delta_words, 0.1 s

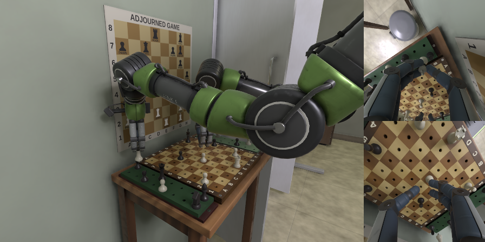R 72 260 644, 3 100 -7, 23 -8 -97, 18, tips 0 -18 146, 12 17 147, -12 17 147. L -135 241 560, 0 100 0, -26 -1 96, 4, tips 0 11 145, 12 -10 146, -12 -11 146. Base. Camera 327, 0 28 96, 100 0 0

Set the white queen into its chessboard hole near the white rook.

R right 7 up 19 away 44 ccw 1 close 1t500501500i500500500m500500500 L right 66 up 13 away 15 cw 4 close 4t500495498i500504499m500504499 B500500500
